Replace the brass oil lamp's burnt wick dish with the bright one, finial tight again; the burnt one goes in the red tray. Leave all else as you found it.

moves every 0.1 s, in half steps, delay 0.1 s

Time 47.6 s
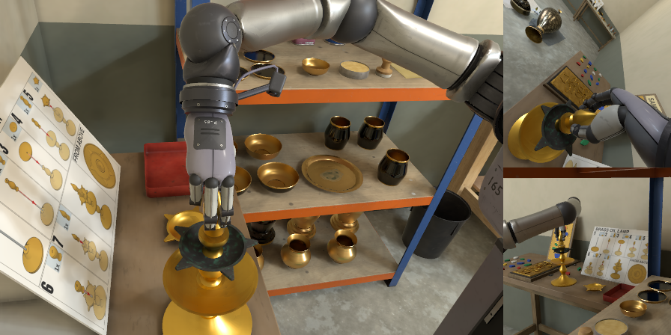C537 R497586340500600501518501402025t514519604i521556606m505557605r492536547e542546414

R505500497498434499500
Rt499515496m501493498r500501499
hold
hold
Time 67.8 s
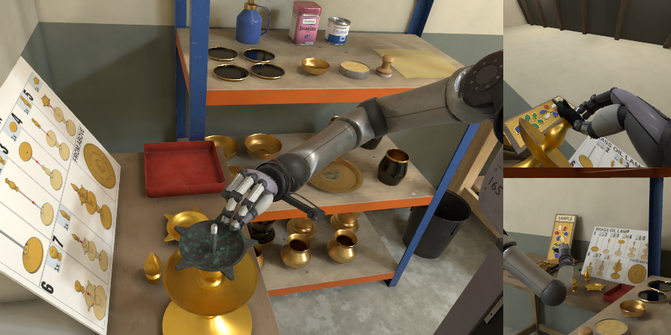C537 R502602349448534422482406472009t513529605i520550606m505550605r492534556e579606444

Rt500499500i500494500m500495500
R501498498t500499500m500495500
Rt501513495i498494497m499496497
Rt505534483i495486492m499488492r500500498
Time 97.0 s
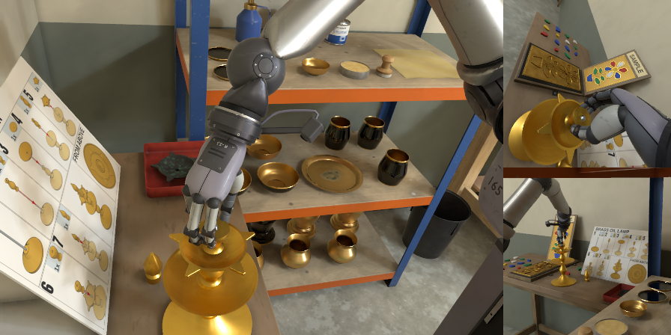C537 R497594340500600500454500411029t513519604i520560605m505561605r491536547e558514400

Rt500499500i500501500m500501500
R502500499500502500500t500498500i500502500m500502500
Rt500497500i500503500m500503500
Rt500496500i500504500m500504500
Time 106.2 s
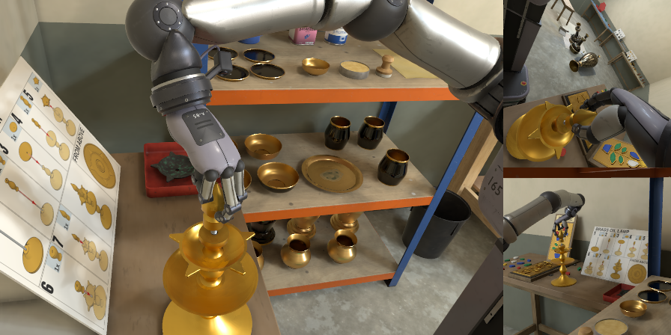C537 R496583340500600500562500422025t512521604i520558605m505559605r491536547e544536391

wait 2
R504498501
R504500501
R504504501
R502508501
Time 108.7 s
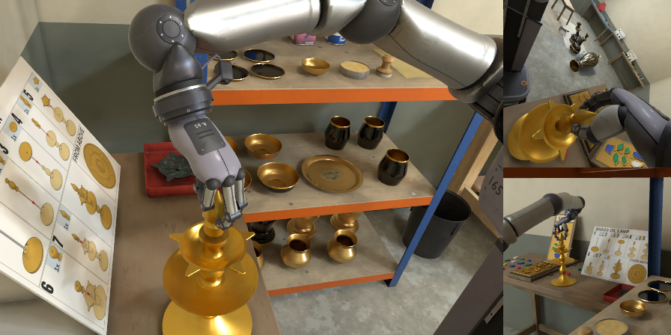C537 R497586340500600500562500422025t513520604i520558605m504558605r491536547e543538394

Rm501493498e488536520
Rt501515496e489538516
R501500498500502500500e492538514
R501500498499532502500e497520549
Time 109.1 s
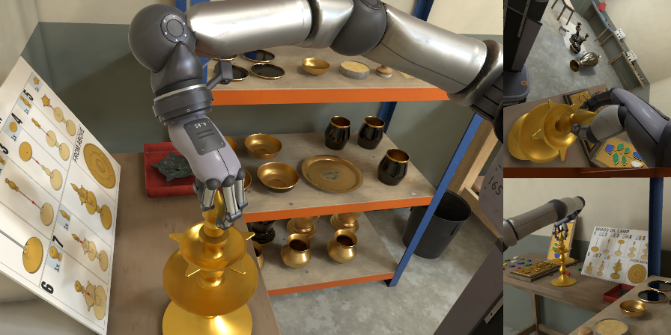C537 R497586340500600500562500422025t513520604i520558605m505558605r491536547e541544397

R501500498501576502500
R501498498501614502500
R501500498499632502500e541444609
R501500498496638501500
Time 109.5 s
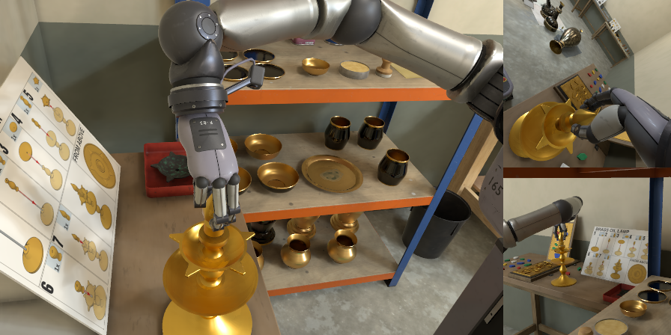C537 R497586340499600502523503403025t513520604i520558605m505558605r491536547e542543409

R501500498496638501500
R503500497496636501500
R503500497498634501500t500515497i499494499
R503500497498634501500e594354370
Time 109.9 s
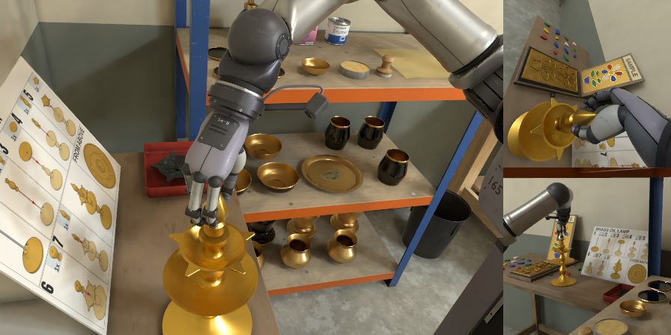C537 R497586340500600502447502415025t512520604i520557605m505558605r491536547e551528418

R500500500498636501500
R499498502499640502500
R498498501499642504500t505515496e578466320
R499498502501642504500e537504365
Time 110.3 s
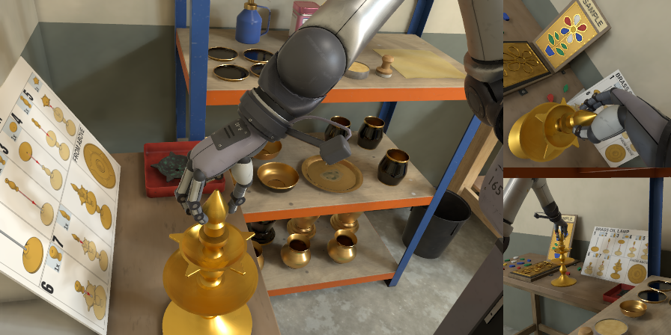C537 R497586340501600501402501478025t510521604i520558605m505559605r491536547e566506393

R500500500501640504500e491534412
R500500500499640502500e452556448
R501500498499640502500t502513496m499492497e427576465
R502500499499612502500t501507499i500497499m500496499e432572477
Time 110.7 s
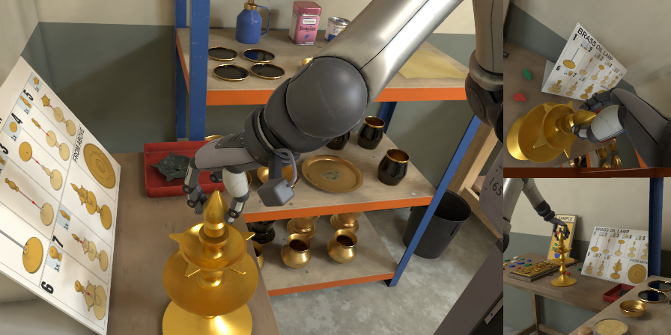C537 R497586340500600500417500556025t512520604i520558605m505559605r491536547e568509375

R502500501502570501500t500501500i500501500m500501500
R502500501502504501500t500499500i500502500m501502500
R502500501501440498500t501498500i500503500m500503500
R504500501501394498500t501497500i500504500m500504500e513452580
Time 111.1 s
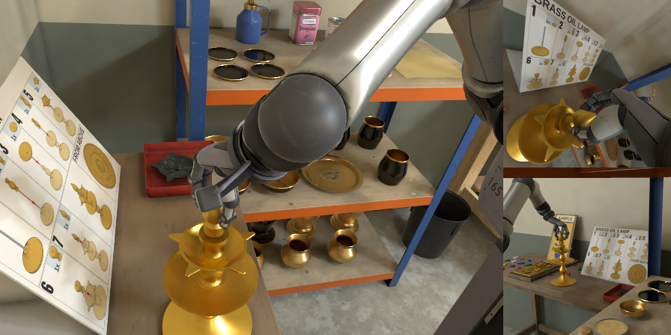C537 R496586340499600501440499580029t512519605i520559605m506561605r491536547e560518373

R504500501501370498500m500503500
R504500499501362498500t500498500m500501500e500472622
R505500497499360498500
R505498497498362499500r500499503
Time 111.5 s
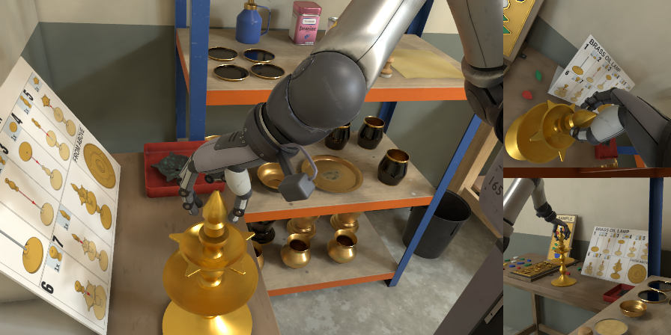C537 R496586340500600501402500519035t512516605i520563605m505564605r491536547e562511387

R502498499498364499500r500498505e462550639
R502498499498370499500r500498506e446588637
R499498502500374500500
R497500503498378501500r500500503
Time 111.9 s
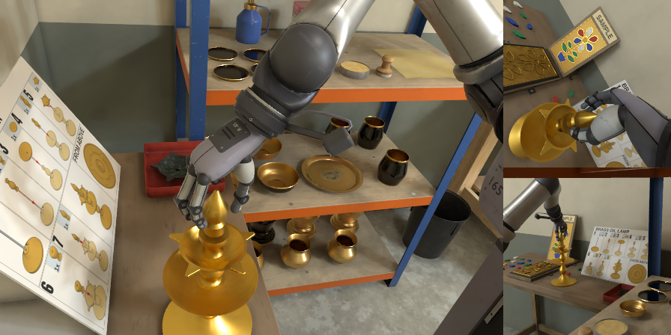C537 R497586339501600501417502444035t512515605i520563605m505563605r491534552e556517410

R495500503498378499500r500500502
R498500501498376499500r500500502e449618513
R500498500498370499500
R501500498498364499500
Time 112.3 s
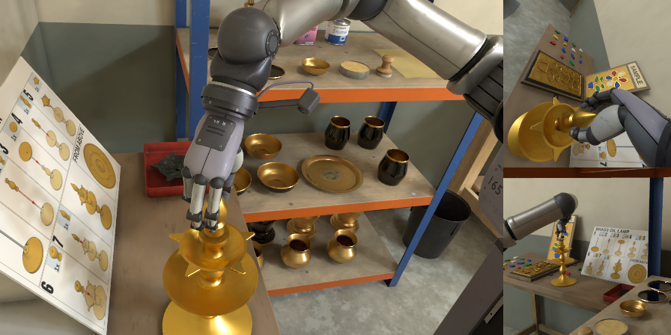C537 R497586340500600502474502403035t512515605i520563605m505563605r491534555e547537421

R503500497498360499500
R504500495498368499500t500505500i500496500m500496500
R505498495498404499500i500495500m500495500
R505498497500446500500t500505500m500495500
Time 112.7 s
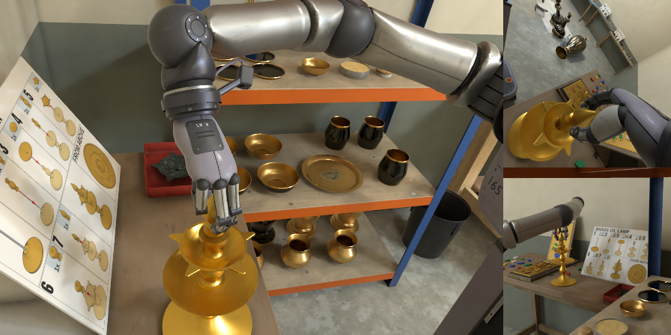C537 R496586340500600501549501413032t512517605i520561605m505562605r491534555e540548407

Rt500500499i500495500m500495500
R504498499502494501500t500503500i500499500m500499500
R502498499t500510498i499497499m500497499r500500499
Rt501516496i499495498m500495497r500500497
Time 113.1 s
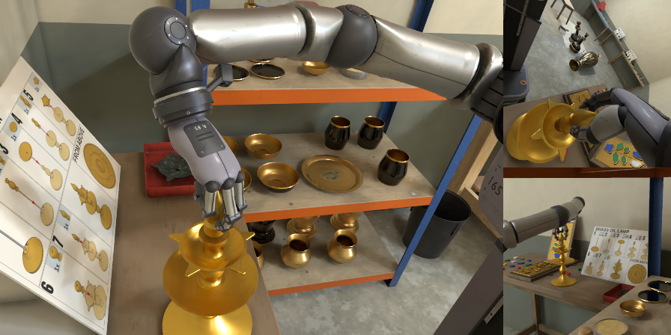C537 R497586340500600500562500422028t513517605i520558605m505558606r491534555e539549399

Rt501517495i499493498m500494497
Rt501517496i499492499m500493498
Rt501516496r500500498
Ri499492498r500500498
R505496497r500500498
hold
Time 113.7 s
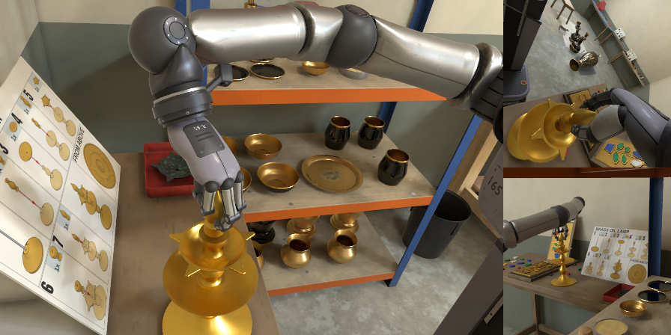C537 R497586340500600501562500421026t513519604i520558605m506557605r491534551e539549399

Rr500501498
hold
hold
R503496497500544500500r500501498e504498553
R503496497499590502500
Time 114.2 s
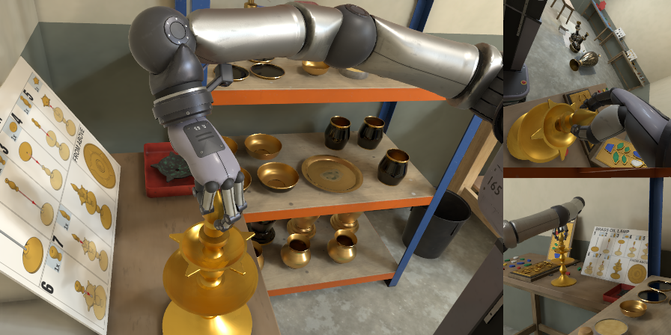C537 R497586340500600501562500421026t513519604i520558605m506557605r491535549e539549399

R504496499499624502500
R504496499498634501500e539448608
R505496497498636501500
R505496495498634501500
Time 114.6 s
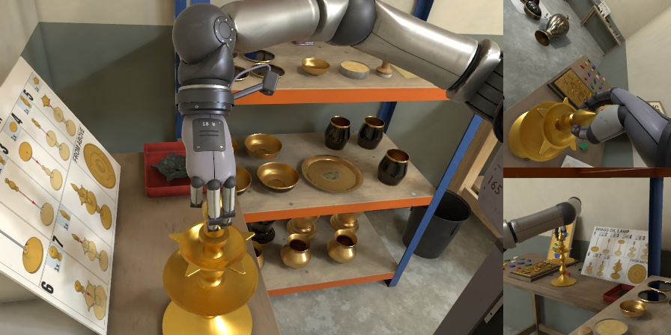C537 R497586340499600502507502400025t512519604i520557605m506557605r491536547e543544416

R505496495496628501500
R505496495496624501500
R505496495498624501500t505517496i499494499m499493497
R503496497499628502500e565386383
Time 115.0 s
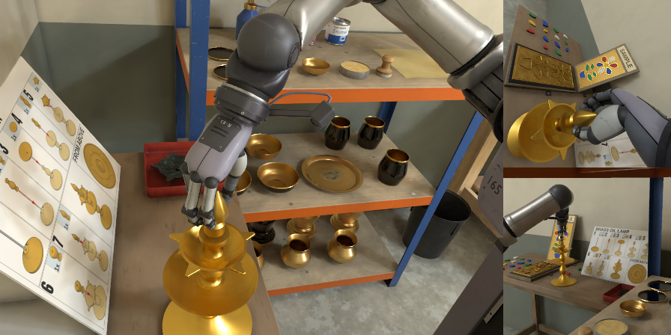C537 R497586340501600501436501423025t510519604i520557605m506558605r491536547e552526418

R502496499501632502500
R501496498501636504500t507515496i499493498m500491497e547446359
R501496498501640504500
R501496498501640504500
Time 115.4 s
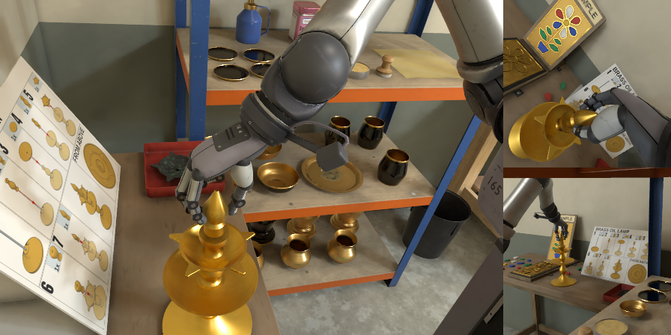C537 R497586340501600500401501487025t511521604i520558605m505559605r491536547e561510398

R501494496503640503500e503530376
R502494494501640502500e481554393
R504496495502616501500t502508498i499496499m500496498e470560428
R504496495502574501500t500501500i500501500m500501500
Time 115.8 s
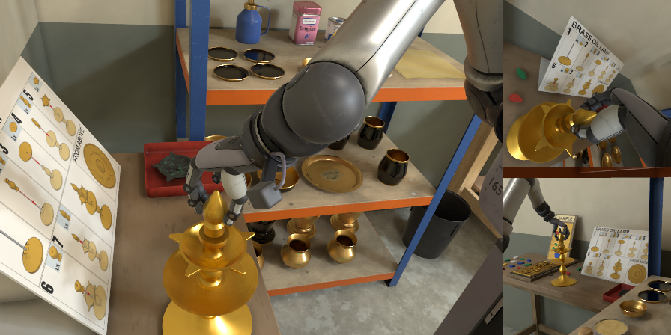C537 R497586340500600500423500563025t513520604i520558605m505558605r491536547e563513377

R503494497502510501500t500499500i500502500m500502500
R503494497502446501500t500497500i500503500m500502500e508474539
R504494499500398500500t500496500i500503500m500503500
R504496499501372498500
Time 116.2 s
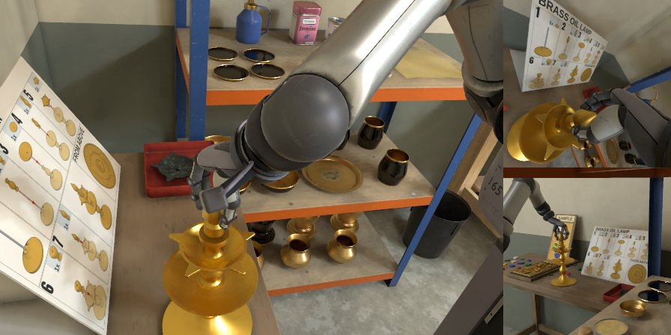C537 R496586340500600501436499577029t512519604i520560605m505561605r491536547e561516375

R504498499501364498500r500500501e503470617
R504500499501362498500r500499504
R503500497500362500500r500498505
R502500499500364500500r500498506e462548639
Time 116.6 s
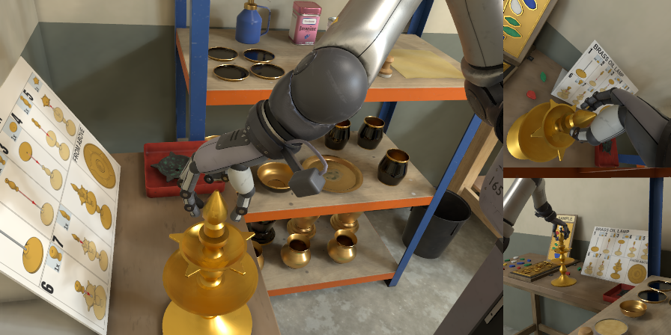C537 R497586340501600501401500511035t512516604i520563605m505563605r491535549e561510393

R501498498498368499500e448586637
R499498502498374499500r500500503
R497498503498378499500
R497498503500378500500e446624554
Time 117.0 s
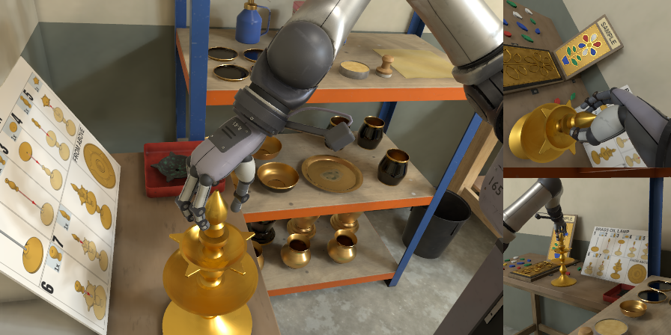C537 R498586339501600501422501438035t512515604i520563605m505563605r491533554e554521414

R498500501500376500500
R498502499498370499500
R500500500499366498500
R503500497499362498500
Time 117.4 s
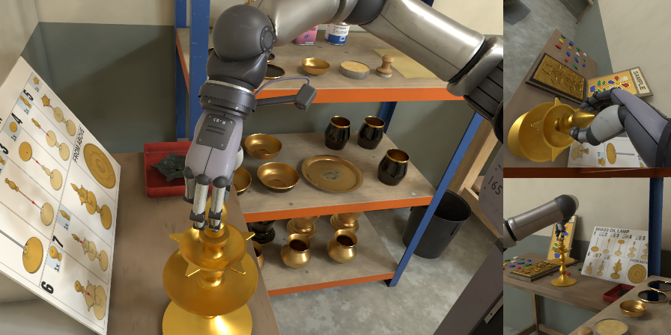C537 R497586340500600502482502402035t512515604i520563605m505563605r491534555e545540420

R503498497498364499500t500503500i500497500m500496500
R505498495498398499500t500505500i500495500m500495500
R505498495498442499500m500495500
Rt501500500i500495500m500495500
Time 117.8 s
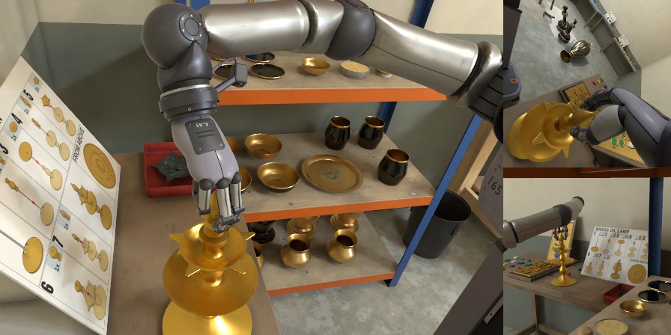C537 R497586340500600500554500416031t512517604i520560605m505560605r491534555e540548402

Rt500503500i499500500m500499500
Rt500509498i499498499m500498498r500500499
Rt501515497i499496499m500496498r500500497
Rt501517496i499494499m500494498
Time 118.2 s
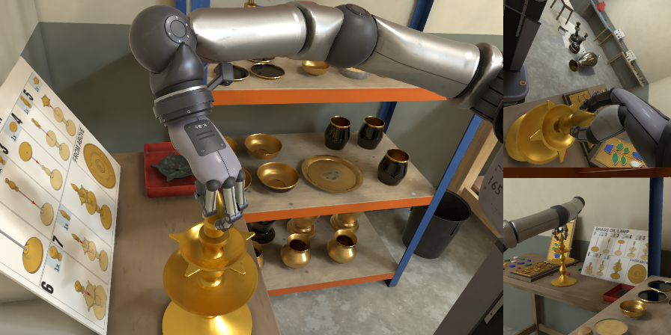C537 R497586340500600500562500421028t513517605i520558605m505557605r491534555e539549399

Rt501517496i499493498m500493498
R503498497502520501500r500500498e501504525
R503498497501562502500r500500498
R501498498501602502500r500500498
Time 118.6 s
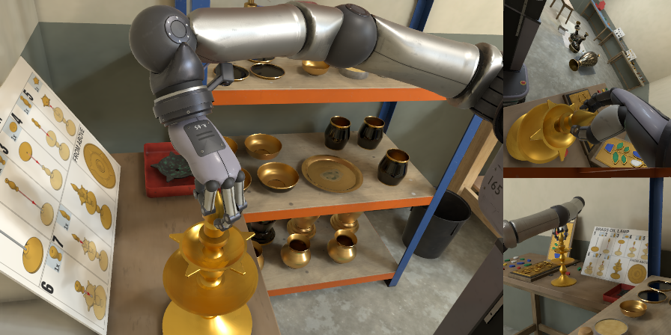C537 R497586340500600501560500420026t513518604i519557605m505556605r491534552e539549400

R502498499499628502500r500500498
R502498499498636501500e542444598
R502498499496636501500r500501498
R503498497496632501500
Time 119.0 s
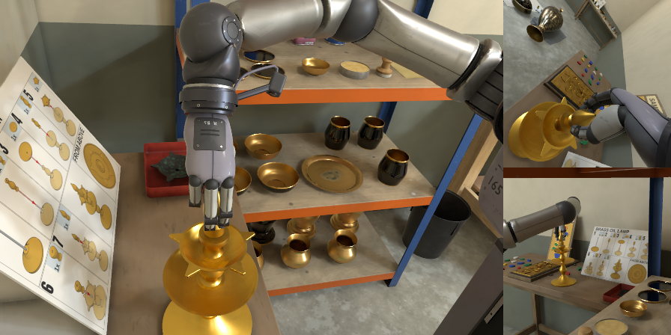C537 R497586340500600503499503400025t512519604i520557605m505556605r491534550e544543417

R505498497496626501500
R505498497498622501500r500501499
R503498497498624501500
R502498499499630502500
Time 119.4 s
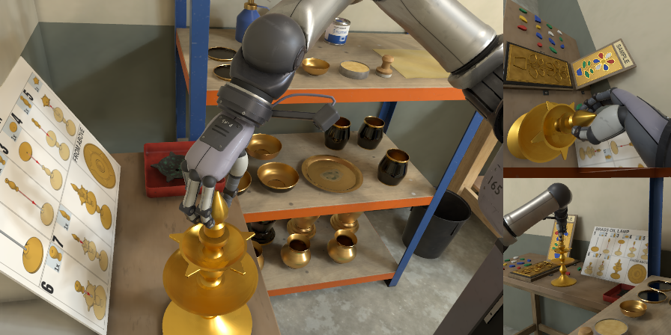C537 R497586340501600501431501428025t510519604i519557605m505557605r491535548e552525417

R502498499501634502500
R502498499501638502500t506515497r500501499
R501496498501640504500e528486360
R501496498501640504500
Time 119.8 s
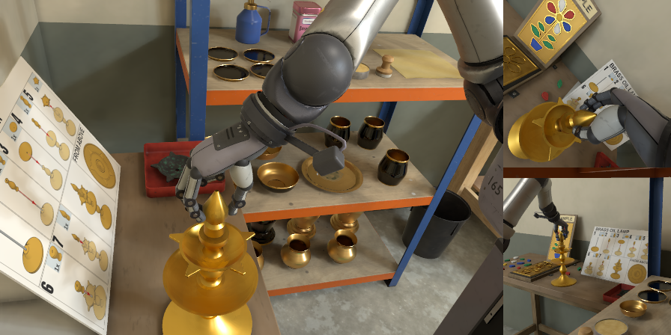C537 R497586340501600500400501495025t511520604i520558605m505558605r491536547e562510396

R501498496501640502500
R504498495501636502500t502513497i499494499m500494498e480558399
R504498495502600501500t501505499i500498500m500498500
R504498495502552501500t500499500i500501500m500501500
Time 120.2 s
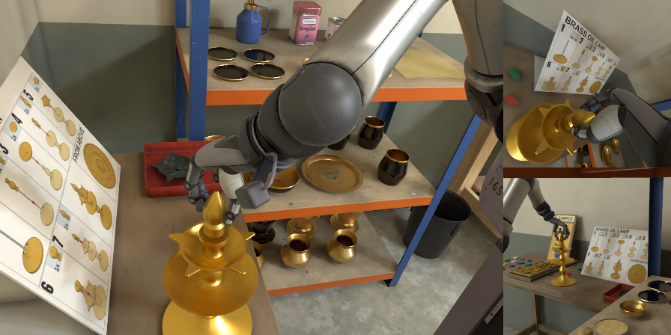C537 R496586340500600500428500569026t512519605i520557605m505557605r491537547e562514376

R503498497501482498500t501498500i500502500m500502500
R503500497501424498500t501497500i500504500m500503500e510464553
R504500499501384498500m500503500
R504500499500368500500t500498500i500501500e508458608
